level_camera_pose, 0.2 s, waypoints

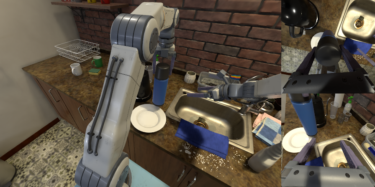R 287 409 497, -46 57 68, 83 1 56, 80. L 112 326 560, 0 100 0, 98 0 -18, 73. Camera 621, 0 65 76, 100 0 0
R572602374454557568583501556080 L528582390500600500598500482073

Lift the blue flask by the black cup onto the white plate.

R572602374453557568583501556080 L519581379500600500599500486063
